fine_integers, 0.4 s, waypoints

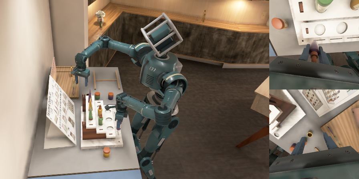R 501 -257 149, 0 0 -100, 77 -64 1, 62. L 375 177 99, 3 -1 -100, -53 -85 0, 29. Base. Camera 860 1216 1188, -39 -72 -58, -91 41 10
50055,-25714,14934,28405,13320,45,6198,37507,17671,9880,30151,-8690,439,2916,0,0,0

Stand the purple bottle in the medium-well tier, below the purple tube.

50033,-25718,14930,28410,13324,53,6198,39622,2537,14233,30891,-5162,934,18,-3,0,-2
